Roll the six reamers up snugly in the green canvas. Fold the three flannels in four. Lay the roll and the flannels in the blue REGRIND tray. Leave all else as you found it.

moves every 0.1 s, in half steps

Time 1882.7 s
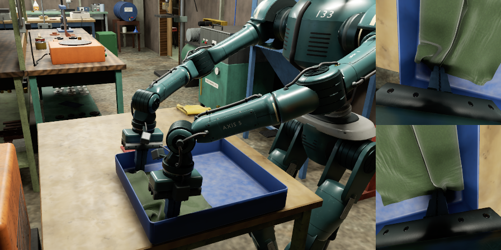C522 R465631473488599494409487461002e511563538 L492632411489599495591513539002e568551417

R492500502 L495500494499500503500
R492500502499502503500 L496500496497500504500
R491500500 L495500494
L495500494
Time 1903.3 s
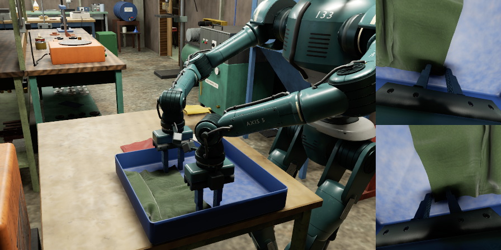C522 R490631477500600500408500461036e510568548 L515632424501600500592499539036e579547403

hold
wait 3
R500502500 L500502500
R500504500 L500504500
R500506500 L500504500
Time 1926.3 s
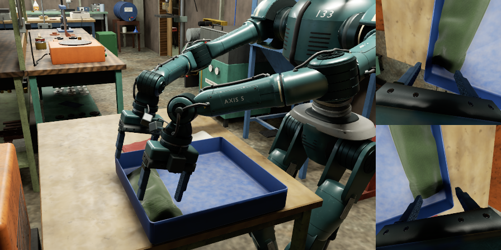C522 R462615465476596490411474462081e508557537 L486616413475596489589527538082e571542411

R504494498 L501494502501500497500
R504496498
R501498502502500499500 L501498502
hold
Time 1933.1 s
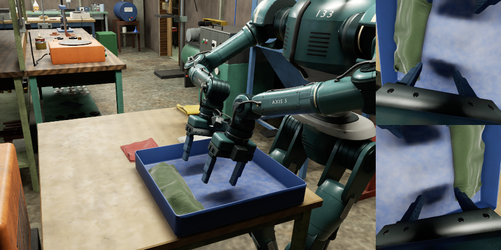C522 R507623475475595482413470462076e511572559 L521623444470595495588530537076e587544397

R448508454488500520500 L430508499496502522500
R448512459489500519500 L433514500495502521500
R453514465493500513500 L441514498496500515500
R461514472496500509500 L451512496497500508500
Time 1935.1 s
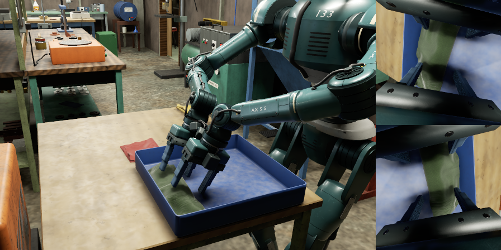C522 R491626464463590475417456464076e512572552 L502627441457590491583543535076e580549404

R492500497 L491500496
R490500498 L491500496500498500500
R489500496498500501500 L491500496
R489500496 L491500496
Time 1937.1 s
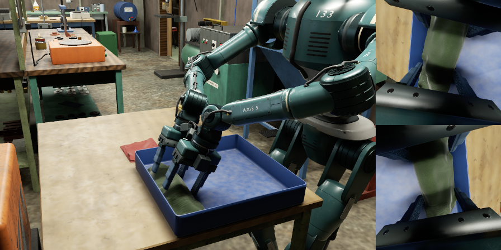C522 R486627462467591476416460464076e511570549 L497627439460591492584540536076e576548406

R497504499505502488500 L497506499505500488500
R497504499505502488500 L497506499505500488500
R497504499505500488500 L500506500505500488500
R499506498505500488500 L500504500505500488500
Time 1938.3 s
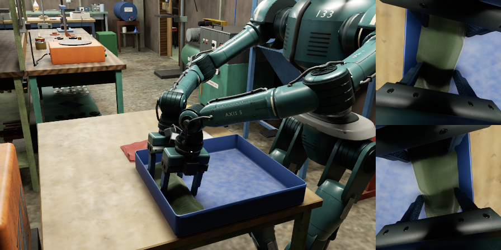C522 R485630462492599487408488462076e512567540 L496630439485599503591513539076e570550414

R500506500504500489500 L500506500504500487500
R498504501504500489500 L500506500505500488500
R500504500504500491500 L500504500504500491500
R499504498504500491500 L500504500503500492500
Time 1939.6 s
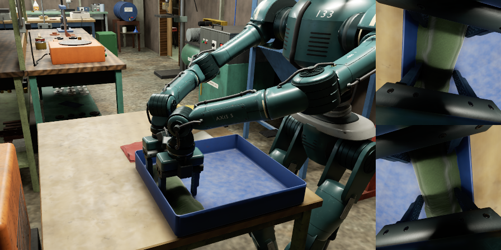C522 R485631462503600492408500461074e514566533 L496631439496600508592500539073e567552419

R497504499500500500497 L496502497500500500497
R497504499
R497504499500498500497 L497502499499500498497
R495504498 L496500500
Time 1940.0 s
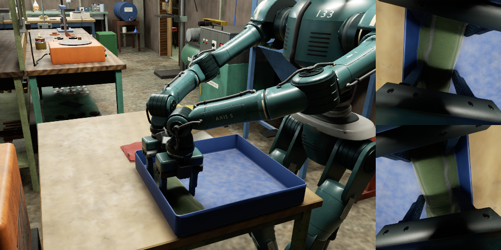C522 R484631462503600492408500461070e514565533 L496632438496600508592500539068e566552420

R495504498500500500497 L495502498500500500497
hold
R497504499500500500497 L497502499500500500497
R495504498 L496502497
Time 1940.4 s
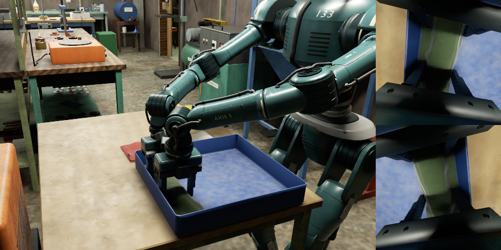C522 R484631461503600492408500461066e514565532 L495632438497600508592500539063e566552421

R495506498500500500497 L495502498502500499497
hold
R496506500500500500497 L497502499500500500497
R495506498 L496502497
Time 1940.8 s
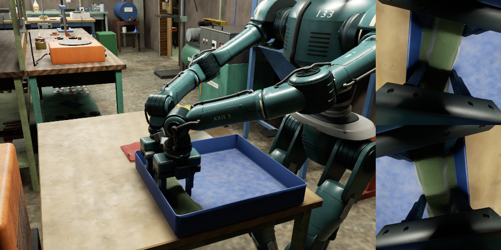C522 R483631461503600492408500461061e515565531 L494632438497600508592500539058e565552422

R497504499500500500497 L497502499500500500497
R497504499
R498504501500500500497 L498502501500500500497
hold
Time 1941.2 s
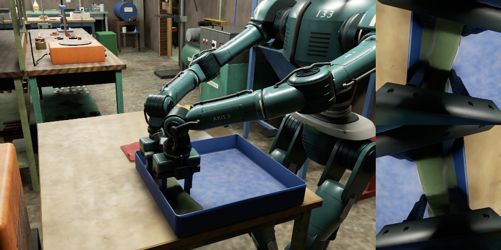C522 R483631461503600492408500461058e515565531 L494632438497600508592500539054e565552422

R498504501500500500497
hold
hold
hold
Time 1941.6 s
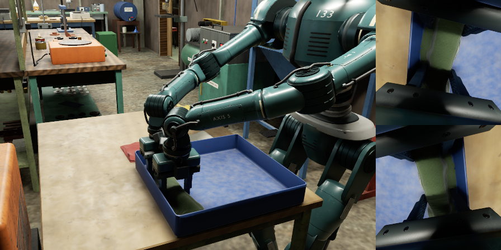C522 R483631461503600492408500460056e515565531 L494632438497600508592500539053e565552422

hold
L500502500
R500506500
R504504503 L504500500
R509504504 L508500503
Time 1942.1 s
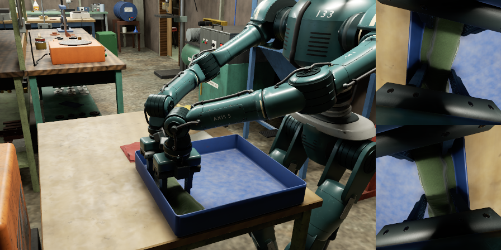C522 R483631461503600492408500461056e515565531 L494632438497600508592500539053e565552421

R512506505502500499497 L511500504501500497500
R515504508 L512500505
R517504507501502497500 L514500506e504492489
R517504507 L514500506
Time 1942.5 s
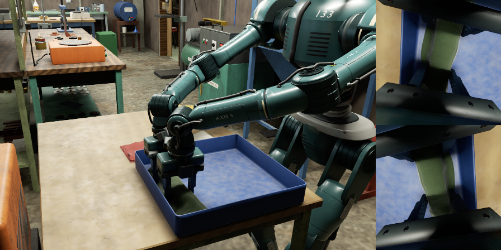C522 R486631462504600492408500461054e514566534 L497631439498600508592499539053e567552419

R513504507501500497500 L512500505501500497500
Re496496502
hold
hold
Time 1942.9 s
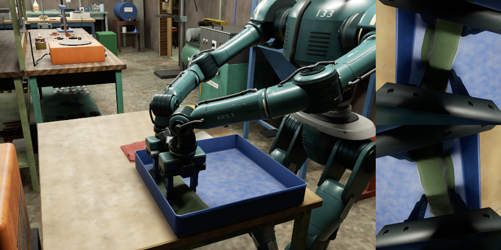C522 R487631463504600492408501461054e514566535 L498631440499600509592498539053e567551419

R500500500500500500500 L500500500
hold
hold
hold
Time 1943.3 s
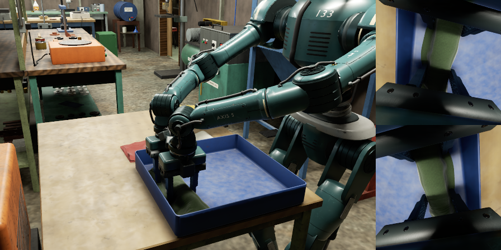C522 R487631463504600492408501461053e513566535 L498631440499600509592498539053e567551419

hold
hold
hold
R503500501 L503500501
R505500502 L505500502
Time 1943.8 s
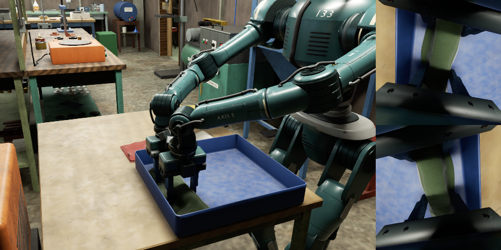C522 R488631463504600492408501461053e513566535 L499631440499600509592498539053e567551419

R508500503501500497500 L508500503
R512500505503500496500 L511500504501500497500
R513500507503500496500 L513500504
R514500506503500496500 L514500506501500497500
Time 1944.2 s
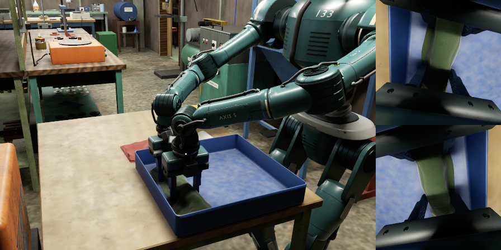C522 R490631464506600493408503461053e513566536 L501631441500600509592497539053e568551417

R514500506 L514500506
R512502505501500497500 L513500504
R509502504 L511500504
R508502503 L506502504
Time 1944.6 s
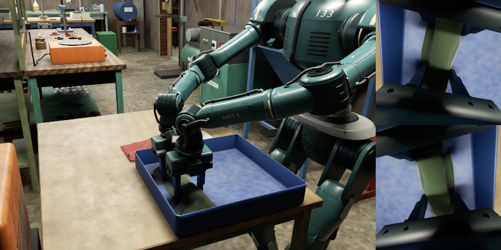C522 R492631465507600494408504461053e513567538 L503631442500600509592496539053e569551415

hold
L503500501
hold
hold
hold
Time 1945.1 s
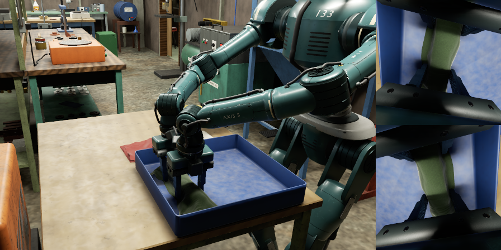C522 R492631465507600494408504461053e513567538 L504631442500600509592496539053e570551415

hold
L500502500
hold
R500504500 L500504500
hold
hold
R502504499
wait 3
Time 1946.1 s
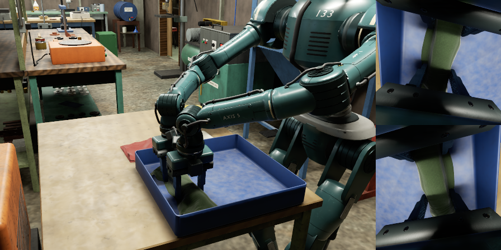C522 R492631465507600494408504461053e513567538 L503631442500600509592496539053e570551415

hold
hold
hold
hold
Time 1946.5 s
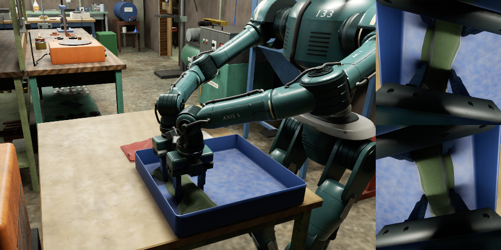C522 R492631465507600494408504461053e513567538 L503631442500600509592496539053e570551415

R497504499499500498540 L497504499502500499540
R489504496 L489504496
R480504492 L481502494
R476504492 L478502491
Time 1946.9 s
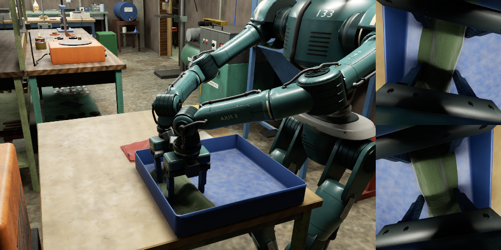C522 R490631464507600494408504461077e514567536 L501632441500599510592496539079e568551417

R479504493 L480502492
L488504495
R495504498
hold
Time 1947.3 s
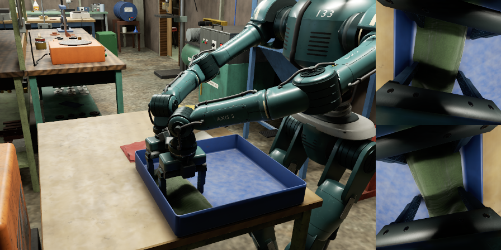C522 R488631463507600493408504461093e514566534 L499632440500600510592496539093e567552419

R498502501
hold
hold
hold
R498502501499500503497 L502502499498502501497
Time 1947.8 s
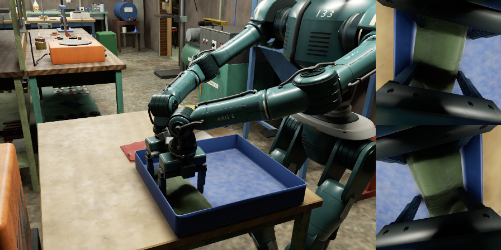C522 R488631463507600493408504461093e514566534 L499632440500600510592496539093e567552419

R498500501497500508500 L503500501496502506500
R501496502495500512497 L504496500495500512497
R503494501493500517500 L504492500495500516500
R503494501493500517497 L503492501493500517497
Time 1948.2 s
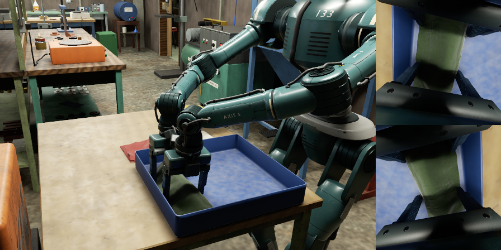C522 R488630463499599490408495461087e513567539 L500631440492600506592505539087e570551415

R503494501493500517500 L504492503493500517500
R501494502493500517497 L504492503494500519497
R504494503493500517500 L504492500494500519500
R503494501493500517497 L504496500493500517497
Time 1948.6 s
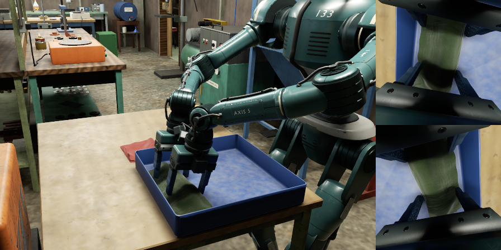C522 R489629463486598485410481462081e512569545 L501629440479598501590519538081e574549409

R501496502494500514500 L503496501494500514500
R503498501495500512497 L503496501495500512497
R503498501496500509500 L504498503496500509500
R503498501496500509497 L504498500496500509497
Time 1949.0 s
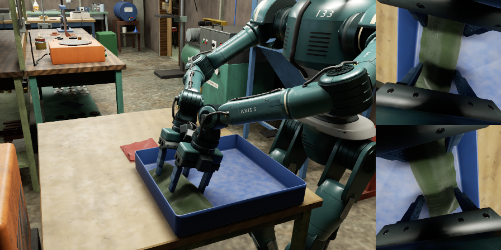C522 R489628464476595480412470463072e511570548 L501629441470595496588530537072e576548407

R503498501496500509500 L504498500496500509500e505492493
R503498501496500511497 L504498503496500511497
R501498502496500511500 L502498504496500511500
R501498502497500508497 L504498500497500508497
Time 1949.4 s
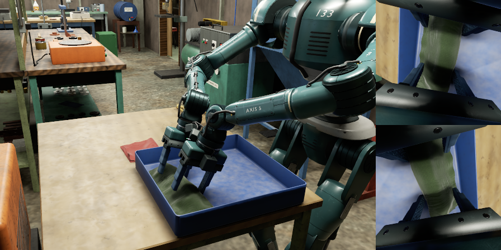C522 R490628464469592478415463464066e511571550 L502628441463593493586537536066e578547405

R502498499497500508500 L504498500497500508500
R502498499497500508497 L503498501497500508497
R503500501496500506500 L502498504498500505500
L501498502499500503500
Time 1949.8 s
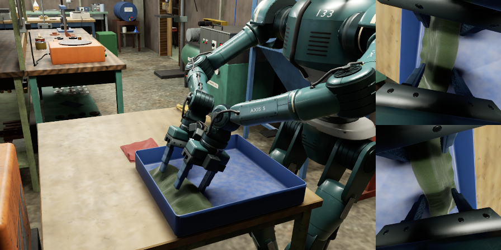C522 R490627464465590476416458465063e512571552 L503628442459591492584541536063e579548404

hold
hold
hold
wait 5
R500500500502500499500
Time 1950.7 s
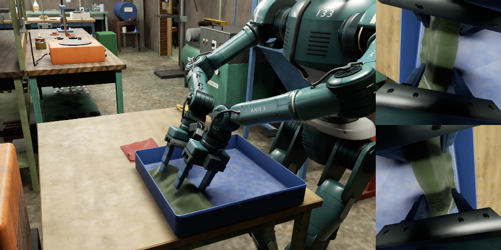C522 R490627464465590476416458465063e512572552 L503628442458591492584542535063e579548404

R499500498503500496500 L499502498501500497500
R499502498503500492500 L497504499503500492500
R499502498504500489500 L497504499504500489500
R499502498504500489500 L497502499504500489500
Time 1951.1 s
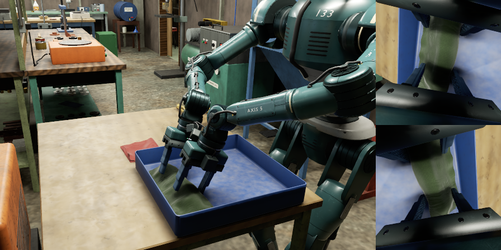C522 R490628464470593478414464464063e512571550 L503629441464593494586536536063e578548405

R500502500505500488500 L500502500504500489500
R500504500505500488500 L499504498505500488500
R499504498505500488500 L497504499505500488500
R499504498505500488500 L498504501505500488500
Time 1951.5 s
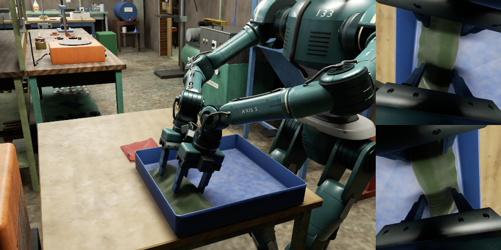C522 R490628464479596482411473462063e512570548 L502629441471596497589528537063e576547407

R500504500504500489500 L500504500505500488500
R498504501504500489500 L500506500505500488500
R498504501505500488500 L500506500503500487500
R500504500505500488500 L500504500503500487500
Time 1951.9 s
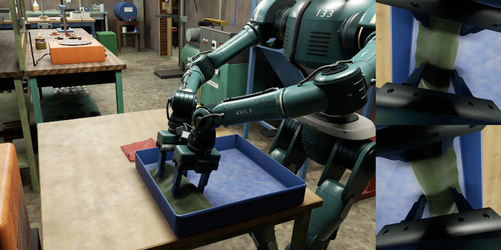C522 R490629464487598485409482462063e512569545 L502630441480598500591518538063e574548409

R500504500505500488500 L500504500505500488500
R500504500505500488500 L500504500505500488500
R499504498505500488500 L500504500505500488500
R499504498505500488500 L500504500505500488500
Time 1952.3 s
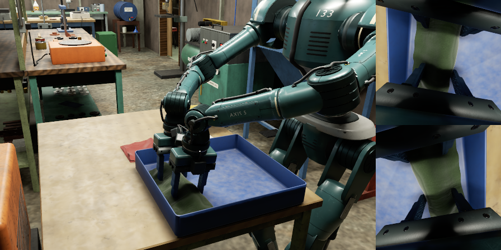C522 R490630464494599489408490461063e513568541 L502631441487599504592510539063e572549411

R498502501505500488500 L502504499505500488500
R500502500504500489500 L500502500504500489500
R500502500504500489500 L500502500504500489500
R500502500503500492500 L500502500503500492500
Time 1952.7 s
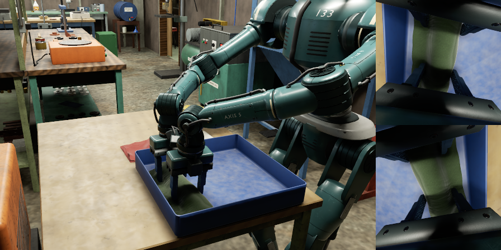C522 R489631463504600492408500461063e513567538 L502631441496600508592500539063e570550414

R500502500502500495500 L500502500502500495500
hold
hold
hold
R500502500502500499497 L500502500500500500497
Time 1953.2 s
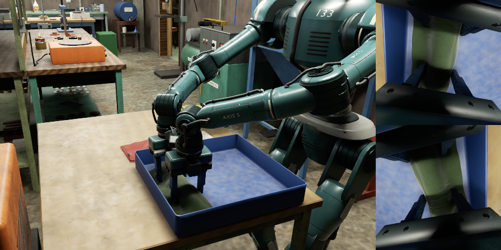C522 R489631463505600492408502461063e514567537 L502631441498600508592499539063e570551415

hold
R500502500500500500497 L500502500501500497500
L500502500501500497497
R498502501500500500497
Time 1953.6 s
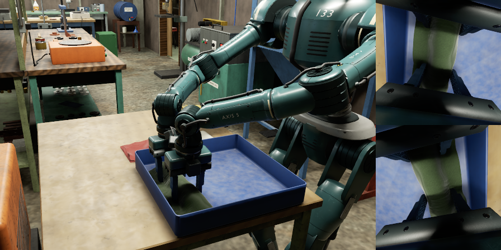C522 R489631463505600493408502461058e514567537 L502631441498600508592498539058e569551416

L500504500502500499497
R500502500500500500497
L498504501500500500497
R498504501502500499497
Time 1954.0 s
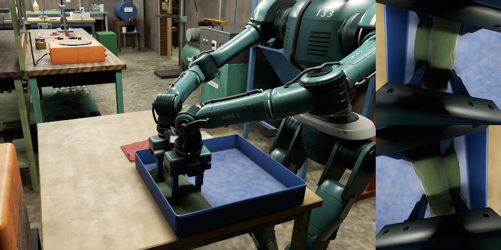C522 R489631464505600493408501461054e514567537 L502631441498600509592498539054e569551416

L500504500499500498497
hold
hold
hold
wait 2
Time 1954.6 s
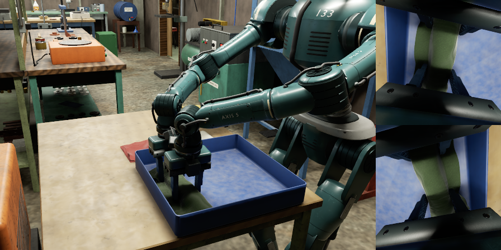C522 R489631464505600493408502460052e514567536 L501631441498600508592498539053e569551416

L500504500
R497502499498502501500 L497504499
R495502498 L495504498501500502500
R492504497 L492506497501500502497
R492502497 L492506497
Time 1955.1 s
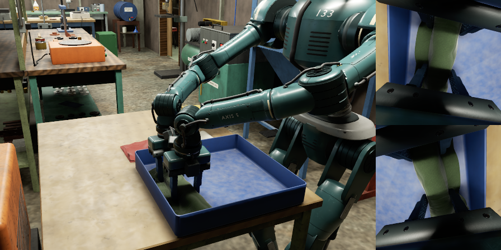C522 R489631463505600493408501461052e514567536 L500631441497600509592499540052e569551416

R492502497498502501500 L492506497500502500500
R491502496 L491504496
R489502496499500503500 L491504496
R489502496499500503500 L491506496498500501500
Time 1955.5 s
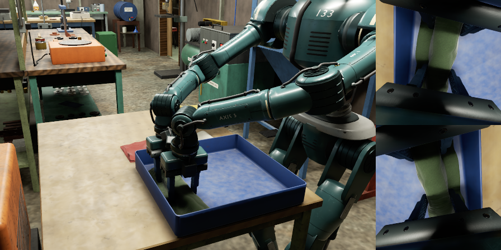C522 R487631463504600492408501461052e514566536 L499631440497600509592499539052e568551418

R489502496 L491506496499500503500e494496505
R489502496499500503500 L491504496
R490502494 L491504496
R489502496 L491504496
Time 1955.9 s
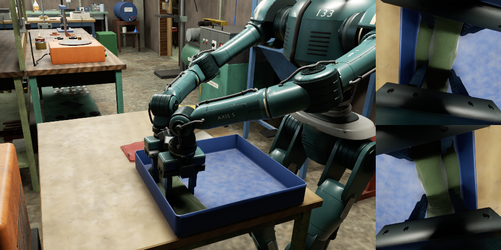C522 R486631462503600491408499461052e514566534 L497631439496600509592500539052e567551419

R489502496 L491504496
R489502496499500503500 L489506496499502503500
R489502496 L489506496
R491502496 L492504497
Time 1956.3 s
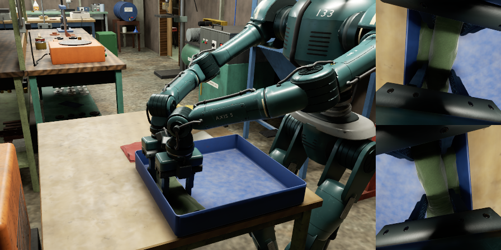C522 R484631462502600491408498461052e514565533 L495631438495600508592501539052e566551420

R491502496 L494504496498500501500
R494502496 L494504496
hold
R497502499
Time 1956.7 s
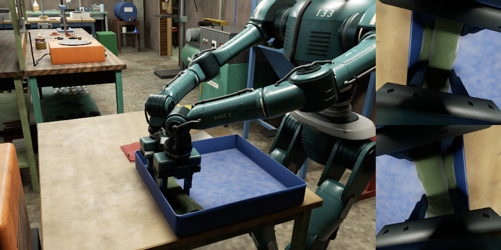C522 R483631461502600491408498461052e515565532 L494631438495600508592502539052e566551421

R497502499
hold
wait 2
L500500500500500500500
hold
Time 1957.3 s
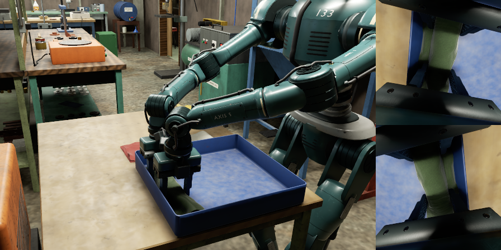C522 R483631461502600491408498461052e515565532 L494631438495600508592502539052e566551421

hold
hold
R497502499499502503505 L497504499500502500505
R499500498497502504500 L497504499499502503500
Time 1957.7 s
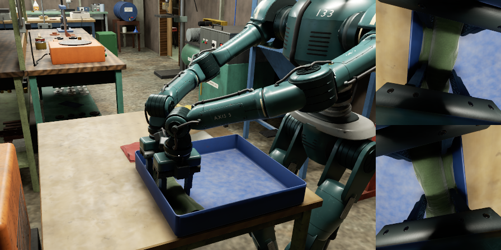C522 R482631461501600491408497462057e515565532 L494632438495600507592502539057e566551421

R500500500496500506500 L500502500497500508500
R500498500496500511500 L499498498495500512500
R502496499494500514500 L499496498494500514500
R502494499493500517500 L500494500495500516500
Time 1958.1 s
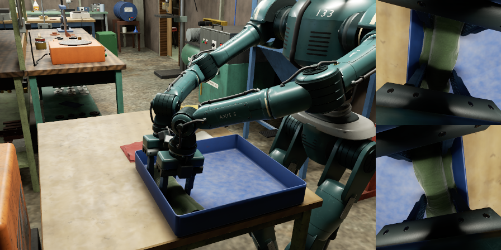C522 R482630461492599487408488462057e513566536 L494631438486599504592512539057e568550417

R502494499493500517500 L500494500493500517500
R502494499493500517500 L498494501493500517500
R500496500494500519500 L498494501494500519500
R500496500492498520500 L497494499494500519500
